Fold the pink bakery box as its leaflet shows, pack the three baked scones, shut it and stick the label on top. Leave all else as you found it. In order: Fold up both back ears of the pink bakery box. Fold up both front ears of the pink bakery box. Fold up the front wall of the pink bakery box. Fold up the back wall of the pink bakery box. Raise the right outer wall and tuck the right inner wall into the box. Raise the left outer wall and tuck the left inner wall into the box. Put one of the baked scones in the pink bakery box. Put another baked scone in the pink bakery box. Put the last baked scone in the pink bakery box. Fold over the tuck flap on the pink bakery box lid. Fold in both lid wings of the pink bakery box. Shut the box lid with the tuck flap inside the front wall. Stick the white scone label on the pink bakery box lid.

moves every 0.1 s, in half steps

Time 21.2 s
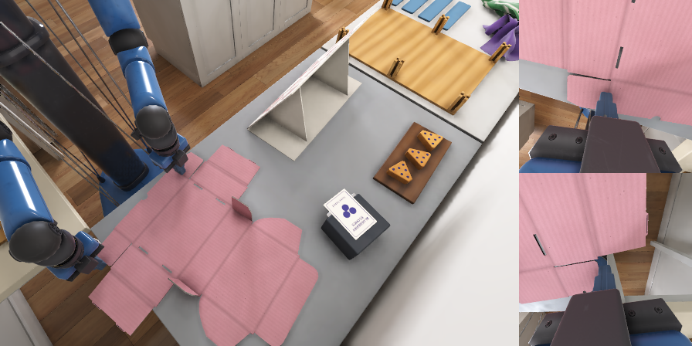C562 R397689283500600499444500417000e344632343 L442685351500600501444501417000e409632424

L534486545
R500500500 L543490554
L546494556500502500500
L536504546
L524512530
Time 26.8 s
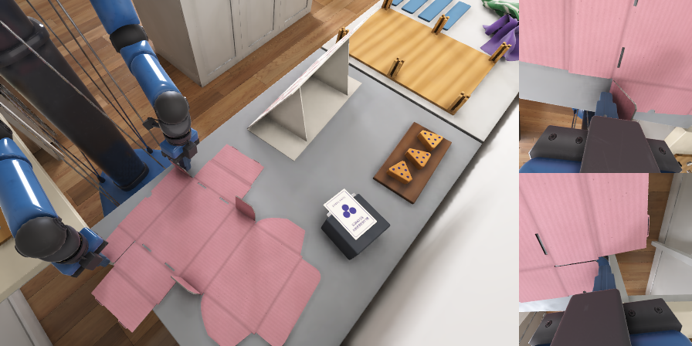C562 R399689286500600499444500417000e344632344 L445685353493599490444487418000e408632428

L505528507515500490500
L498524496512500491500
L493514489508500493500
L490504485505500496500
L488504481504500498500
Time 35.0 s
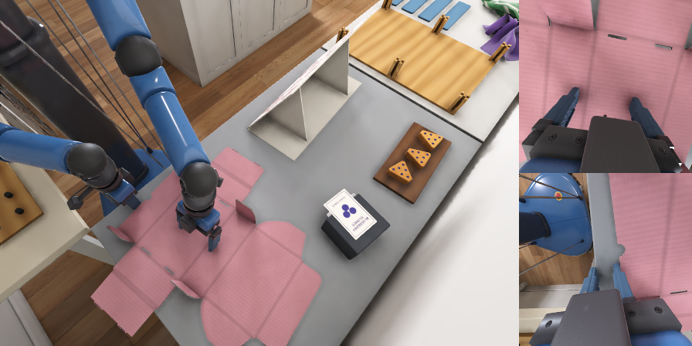C562 R409689326500600500582500442029e332632348 L459687301482595475419500559094e432613383

R509504492
hold
hold
R508502493
R509500492
R509494492
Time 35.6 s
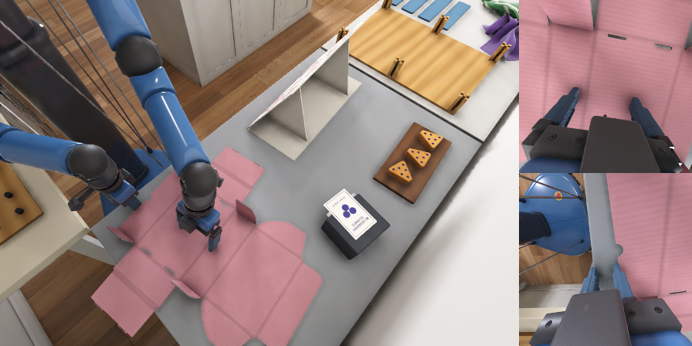C562 R409689326499600500582501442029e333632348 L459687301482595475419500558094e432613383

R509488492 L495520504
R508484493498500496500
R510482494497502494500
R511482493494502490500
R512482491492500486500
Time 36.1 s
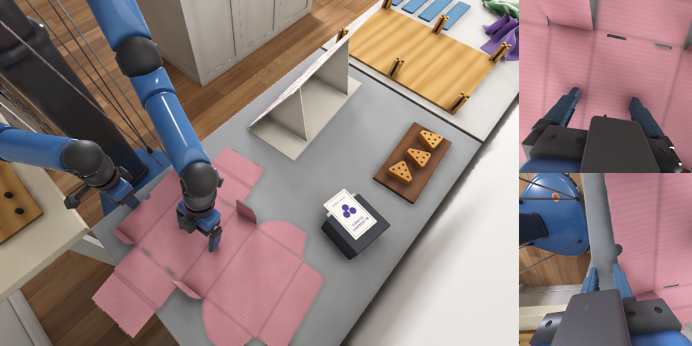C562 R410685325503600497581496442028e332632348 L459687301482595475419500558093e432613383

R515482490488500481500
R518484489486500480500
R518484489486500480500
R515482490486500480500
R506484497492500486500
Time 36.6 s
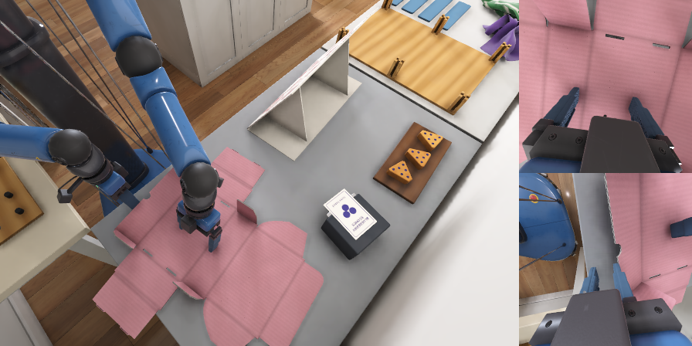C562 R412681324518597486579478444029e324631349 L459687301482595475419500558093e432613383

R500486504498500492500
R503492515
R515498522502500497500
R533504526503498495500
R546510529501498494500
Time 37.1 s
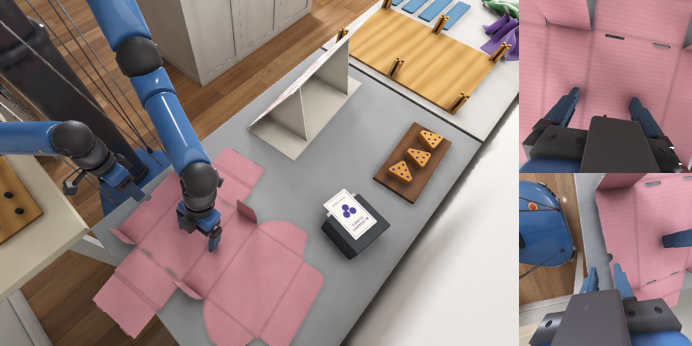C562 R416680330523597487579474444030e324631348 L459687301482595475419500558093e432613383

R546514529502498492500
R539518525502498489500
R532522521500498488500
R527524518499498490500
R521518507
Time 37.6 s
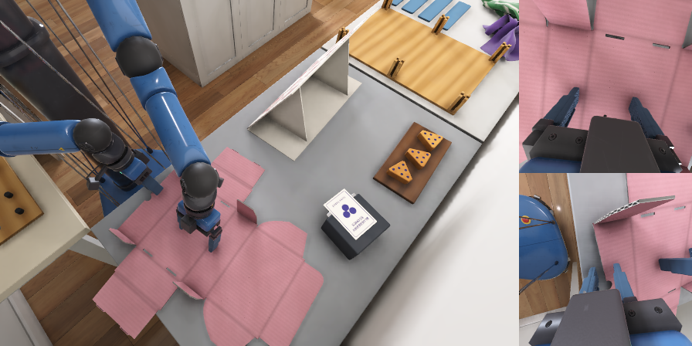C562 R426686336531594487577467445030e327631346 L459687301482595475419500558093e432613384

R520510498500500496500
R518502492
R515496490
R512488491
R512480491504498498500
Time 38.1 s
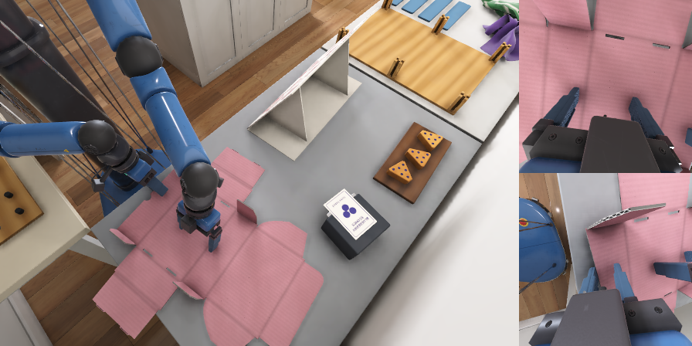C562 R429685335532594488577467445031e330632346 L459687301482595475419500558093e432613383

R516476488507498495500
R521474484510496494500
R528474479515496495500
R532478477517496498500
R536482474521498503500 L494520506500500500500
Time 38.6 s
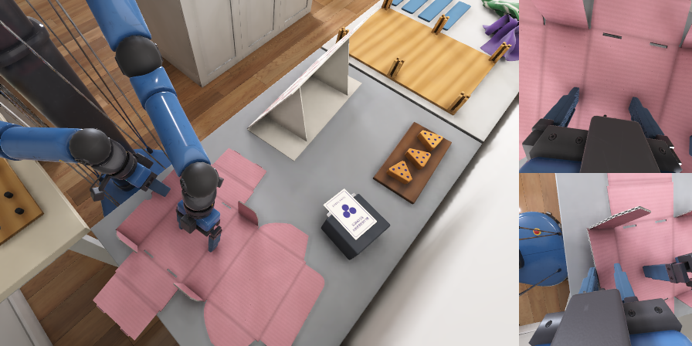C562 R433679332534594501579472445032e335632347 L459687301482595475419500558093e432613383

R534486473526498508500
R532490477525498512500
R528494479523500516500
R522496482522500515500
R518498485516500512500
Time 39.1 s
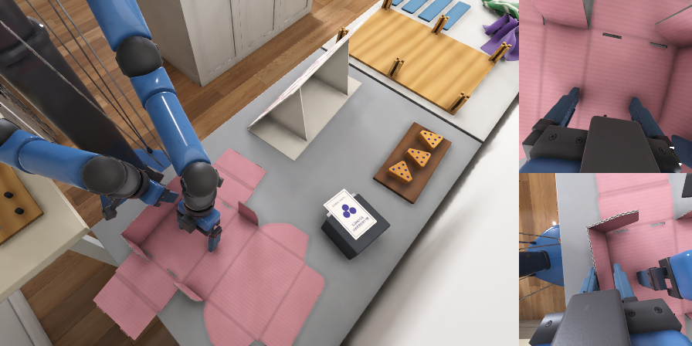C562 R440676327522594526582497442031e352632341 L459687301482595475419500558093e432613384

R510500490508500507500
hold
hold
R502500497500500500469
hold
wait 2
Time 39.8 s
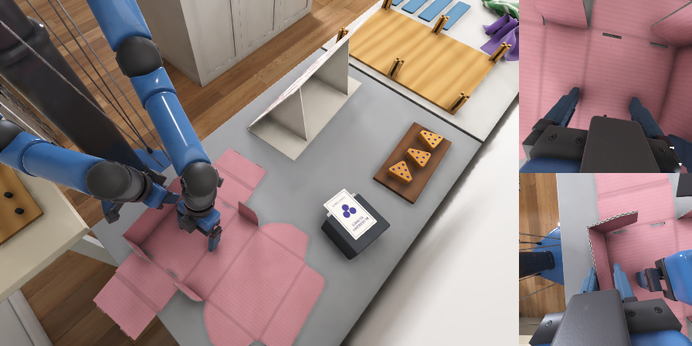C562 R440676327520594528582500442027e356631340 L459687301482595475419500558093e432613384

hold
hold
R499504497
hold
hold
hold
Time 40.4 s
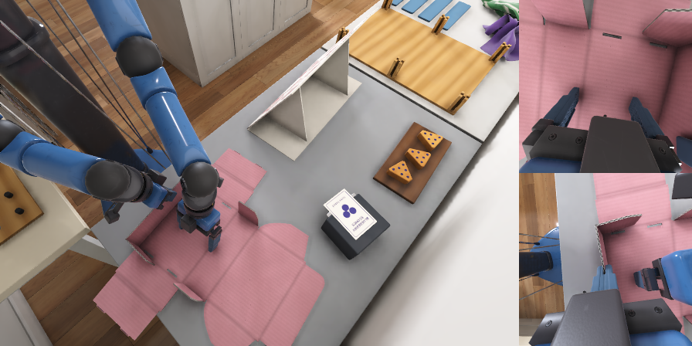C562 R441675326521594527582498442003e355631340 L459687301482595475419500558093e432613384

R492504502 L490520506
R485506503 L485520510500498500500
R478506506502498504500 L479520513500496500500
R474506506502496504500 L475520516
R471504506503496506500 L473520515500496500500
